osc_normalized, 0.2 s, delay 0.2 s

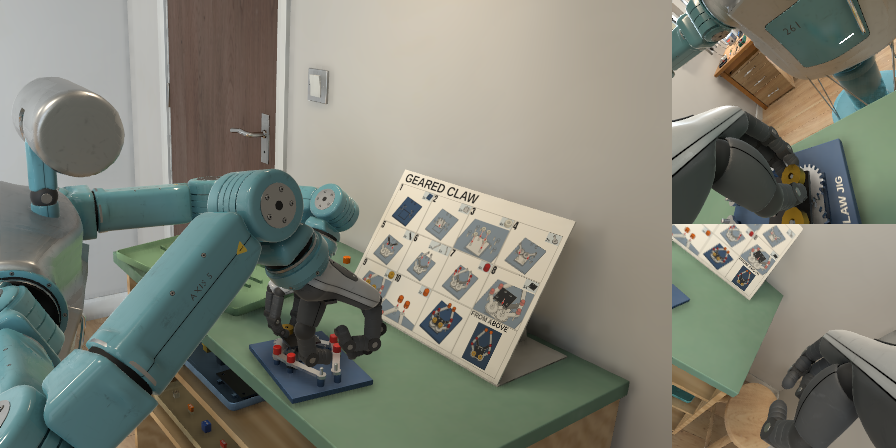R 490 -392 208, 0 0 -100, 99 15 0, 8, tips 18 30 107, 18 63 108, 6 43 74. L 530 5 58, 0 -1 -100, 81 59 -1, 16, tips 15 -30 124, 23 -61 125, 7 -60 125. Base. Camera 272 -1008 574, 30 90 -30, 95 -30 5

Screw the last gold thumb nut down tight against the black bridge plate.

[0.000, 0.000, 0.000, 0.000, 0.000, 0.000, 0.84, 0.000, 0.000, 0.000, 0.000, 0.000, 0.000, 0.000, 0.000, 0.000, 0.000, 0.000, 0.000, 0.000, 0.000, 0.000, 0.65, -0.011, 0.127, 0.038, 0.012, -0.072, 0.021, 0.005, -0.058, 0.024, 0.000, 0.000, 0.000]
